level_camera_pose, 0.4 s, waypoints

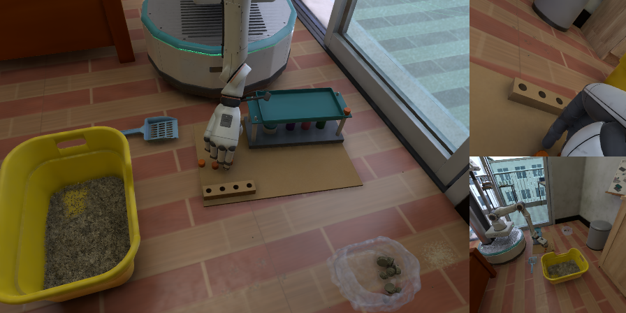R 12 866 679, -1 100 -3, -22 -3 -98, 20, tips 21 38 176, 22 96 179, 9 62 105, -14 58 94, -30 55 85. Base. Camera 895, 3 78 62, 100 -4 0
R503717420499600497478497402020t500500500i500500500m500500500r500500500l500500500 B500500500

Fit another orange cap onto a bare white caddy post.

R503717420498600496478496402011t500506501i500493500
